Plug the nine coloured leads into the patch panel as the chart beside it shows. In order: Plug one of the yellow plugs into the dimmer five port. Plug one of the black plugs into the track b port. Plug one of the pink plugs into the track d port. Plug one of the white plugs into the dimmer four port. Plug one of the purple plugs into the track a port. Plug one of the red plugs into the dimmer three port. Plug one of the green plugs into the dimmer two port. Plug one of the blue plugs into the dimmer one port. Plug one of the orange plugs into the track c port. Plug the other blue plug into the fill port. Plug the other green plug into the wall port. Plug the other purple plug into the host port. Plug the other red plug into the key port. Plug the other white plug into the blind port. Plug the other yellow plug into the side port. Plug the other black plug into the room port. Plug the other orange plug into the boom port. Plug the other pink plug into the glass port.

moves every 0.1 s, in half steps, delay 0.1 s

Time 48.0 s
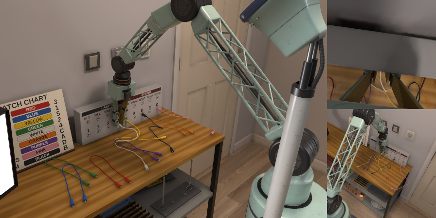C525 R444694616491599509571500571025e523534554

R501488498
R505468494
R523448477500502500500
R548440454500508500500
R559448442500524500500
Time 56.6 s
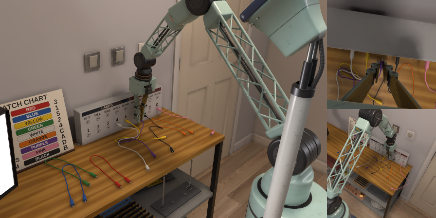C525 R469694632492599509571500571012e537530563

R492500507
R491500508
R491500508
R491500508
R491498508
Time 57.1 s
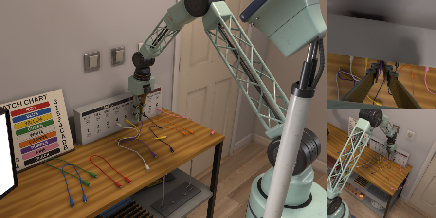C525 R467694634492599508571500571012e536531565

R490500510
R490500510
R490500510
R487500510
R486500512
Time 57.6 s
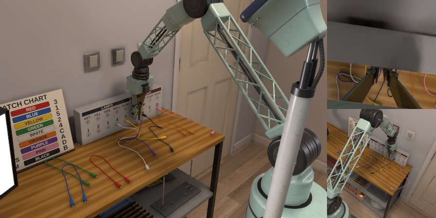C525 R466694636492599508571500571012e535533566

R486500512
R485500513
R483500515
hold
hold
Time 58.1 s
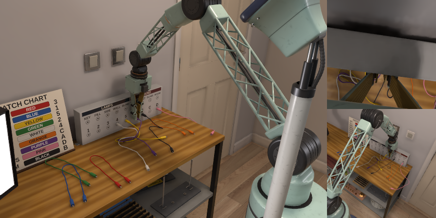C525 R465694637494600506571500571012e534535567

R494500505
R499500502
R500500500
hold
hold
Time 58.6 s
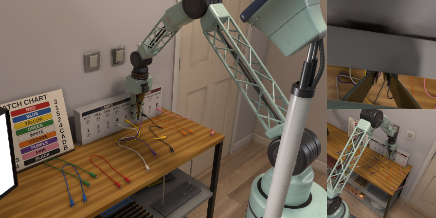C525 R465694637492599508571500571012e535533566

R500498500502500501513
hold
hold
hold
hold
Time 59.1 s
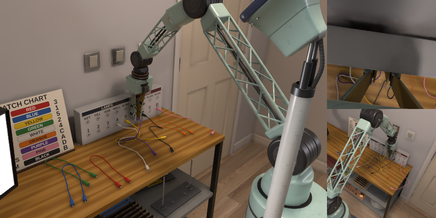C525 R465694637491599509571500571025e535533566

hold
R501488498
R506464492
R526444472500498500500
R554438446500494500500
R566450417498476499500
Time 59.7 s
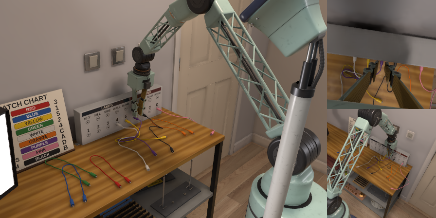C525 R470684631491599509569500572025e541524559

R552466396498448499500
R529486389497428498500
R510494392497420498500
R496500399495418496500
R491502403495418496500
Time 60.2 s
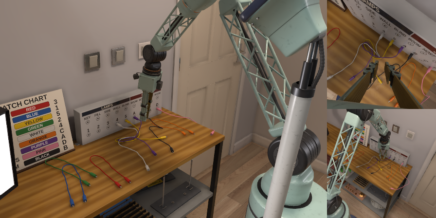C525 R478679604487599504516498599025e549512545

R488502403497416498500
R486502399497414498500
R486502393497412498500
R484504392496408499500
R484502385496404499500
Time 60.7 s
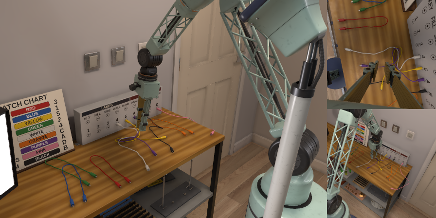C525 R474680575490599494435498576025e547508534

R483502384496400499500
R484502379496398499500
R487502379496400499500
R484504379496400499500
R484502379497400498500
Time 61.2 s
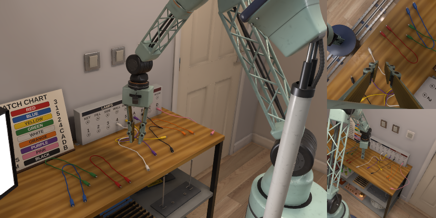C525 R471680547499599490400499504025e541507520

R484504379497400498500
R484502382496408499500
R485502391496430499500
R488502408496454499500
R491502430496476499500
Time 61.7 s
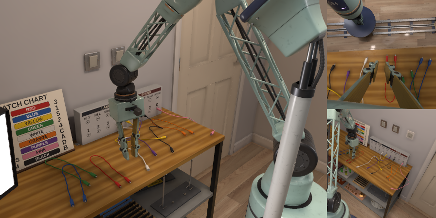C525 R467680518508599493421502438025e535507504

R496502456
R497502480494498501500
R499502494
hold
hold
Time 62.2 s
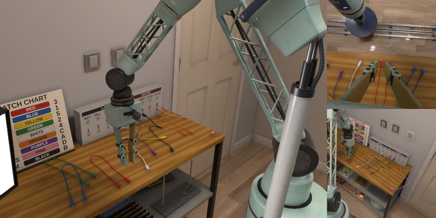C525 R466680513508599491424500435025e534507502

hold
R495520504
R492544507
R490570510
R491578508
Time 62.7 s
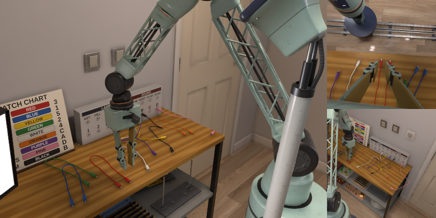C525 R465689514508599490424500435025e528511504

R492574507
R496562502
R500544500
R500532500
R500514500
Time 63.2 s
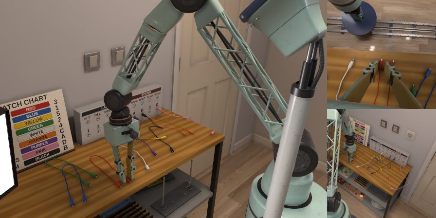C525 R464704515508599490424500435025e517519507

hold
R500500500500500500490
R500500500500500500475
hold
hold
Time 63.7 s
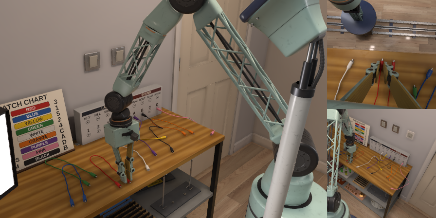C525 R464704515508599491424500435012e517520507

hold
hold
R500478500
R499452504500506500500
R498428526500530500500
R492424550500558500500
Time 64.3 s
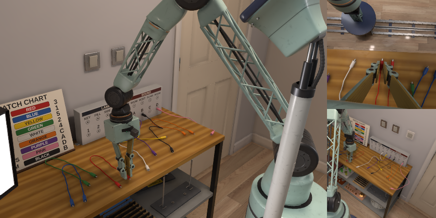C525 R463693518506599490415500447012e524515507

R491444568498580499500
R489472580498592499500
R487494586500594500500
R489496587500594500500
R489498584503594500500
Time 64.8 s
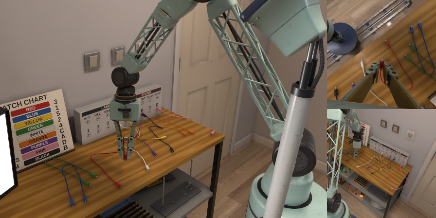C525 R461687539497599487404501527012e531512519

R489498584503594500500
R488498582504590501500
R489500580504588501500
R490500576503584500500
R490500573504580498500
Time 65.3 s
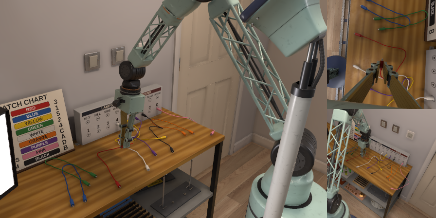C525 R458687560489599493454501589012e534513528

R489500570504578498500
R486502567503578500500
R485502566503576500500
R482504564504574501500
R479506564504574501500
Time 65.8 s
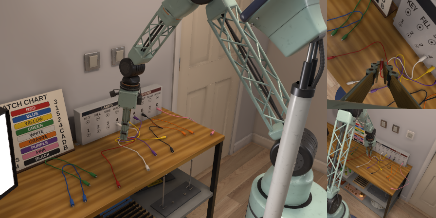C525 R454687576488599500515501599012e533516534

R473510565503572500500
R463512568503572500500
R455516572503568500500
R448520568504548501500
R444524563504524501500
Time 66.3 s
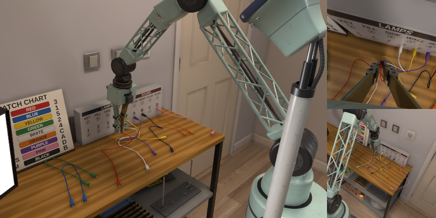C525 R445690594492599507568501573012e524526541

R452520549
R466516535
R485506516
R495502506
hold
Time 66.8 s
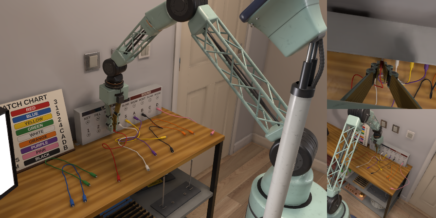C525 R437694602492599509571500571012e519532546

hold
hold
hold
hold
hold
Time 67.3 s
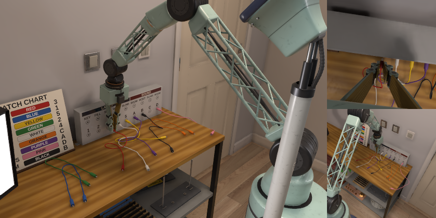C525 R437694602492599509570500571012e519532546

R497500500
R495500504
R494500505
R492500507
R492500507
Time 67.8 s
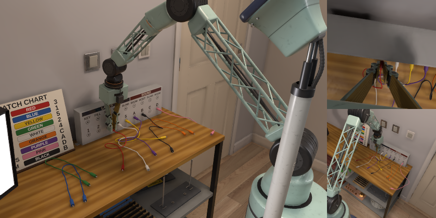C525 R436693603492599509570500571012e518533546

R492502507
R492500507
R492500507
R490500510
R489500512
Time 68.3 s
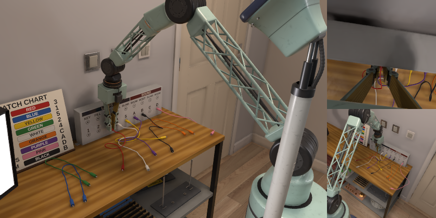C525 R434694604493599508571499571012e517535547

R487500510
R487500510
R487500510
R485500513502500504500
R485498513
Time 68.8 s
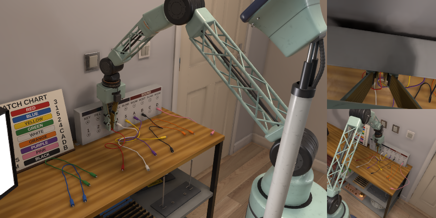C525 R433694606493600507571500571013e516536548

R486498512
hold
hold
R492500504
R497500500504500505510
R498500499502500504506
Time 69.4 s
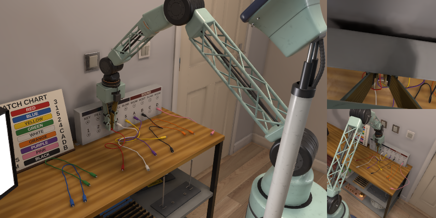C525 R433694606493599508571500571012e517536548

hold
R497500500502500501500
R500498500
R510498490
R521498479
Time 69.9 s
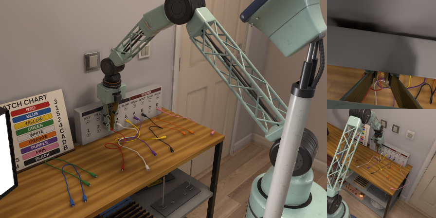C525 R434694605491599509571500571018e517535547

R527500471
R525500474
R517500485
hold
R500500500
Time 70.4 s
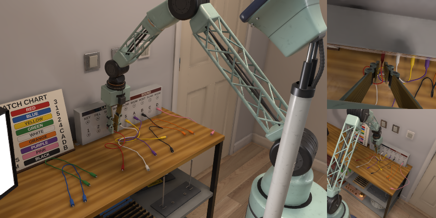C525 R439694600491599509571500571019e520531545

R498502499498500499491
R500500500
hold
hold
hold
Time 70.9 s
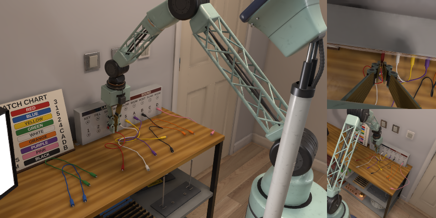C525 R439694600491599508571500571009e520531545

hold
R496500502
R492500507
R491500508
R491500508
R489500512
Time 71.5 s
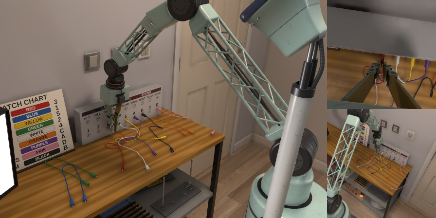C525 R438694600492599508571500571009e519532546

R485500513
R483502515
R481502518
hold
R481502518
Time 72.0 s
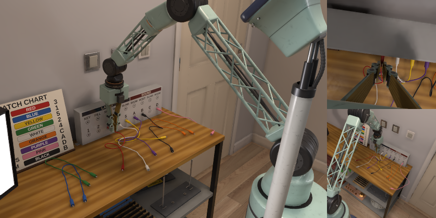C525 R438693601494600506571500571009e518533546

hold
hold
R477502520
R476502522
hold
hold
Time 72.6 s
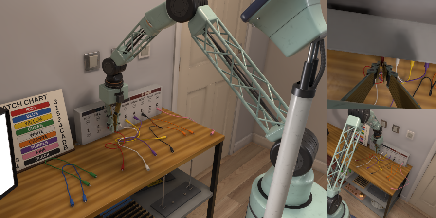C525 R438693601495600505571500571009e518534547

R490502510
R500502500
R502502497
hold
hold
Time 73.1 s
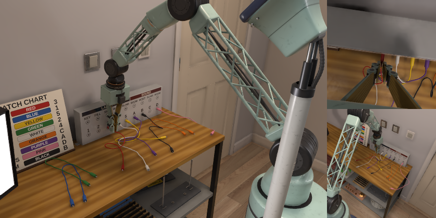C525 R438694600491599508571500571009e520531545

hold
hold
R500500500500500500517
hold
hold
hold
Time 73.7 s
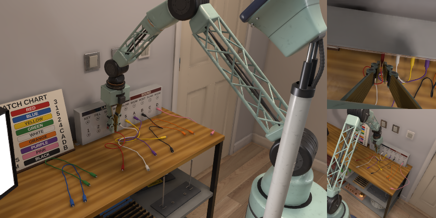C525 R438694600491599508571500571024e520531545

hold
hold
R501496498
R506476495
R514452485500498500500
R540438460500490500500
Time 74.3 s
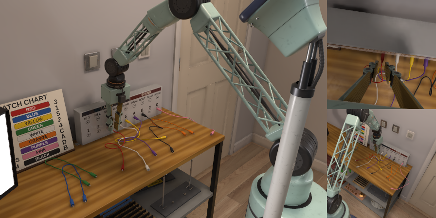C525 R441687598491599509570500572026e523528543

R561444436500476500500
R553460427500456500500
R527480435500438497500
R509494442498426496500
R502496441498424496500
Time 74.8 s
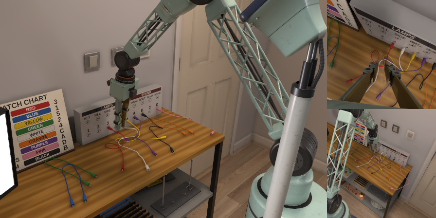C525 R450680582488599506534499594026e534515533

R494498445497424498500
R487500445497422498500
R484500445497420498500
R481500443498420499500
R479502441497418500500
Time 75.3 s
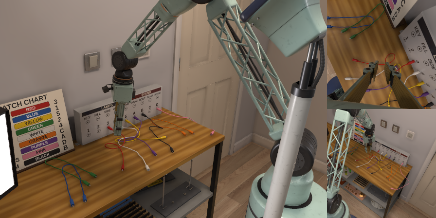C525 R446679566489599496457499590026e532515529

R478502440497414500500
R476502439497412500500
R476502439498412499500
R477502437498408499500
R474502435497404500500
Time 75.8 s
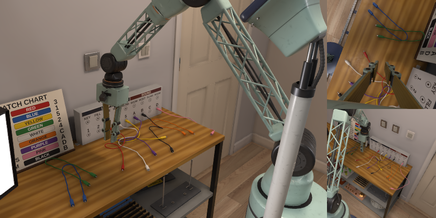C525 R441680552496599490407500537026e525518523

R474502432497402500500
R474502432497400500500
R477504432498400499500
R475502433498402499500
R474500432499412502500
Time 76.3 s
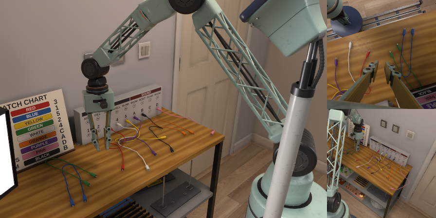C525 R434680534507599490414501449026e516522514

R474502432499424502500
R479502439497448500500
R481502453497474500500
R488500473499492502500
R496500489499498502500
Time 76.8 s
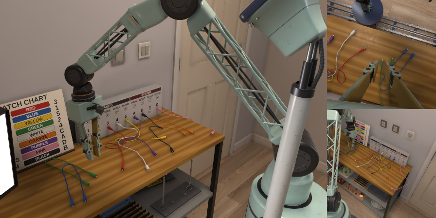C525 R429680520510599494442501419026e511524505

hold
hold
hold
R495520504
R492544507500502500500
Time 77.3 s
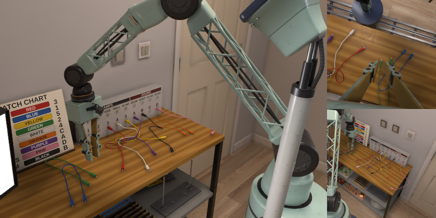C525 R428681520510599493442500419026e511525506

R488570509
R488578509500502500500
R490574507
R498562503
R500544500
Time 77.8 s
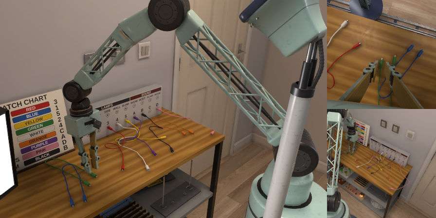C525 R426701522511599493441500419026e501535509

R500532500
R500514500
R500504500
hold
R500500500500500500474
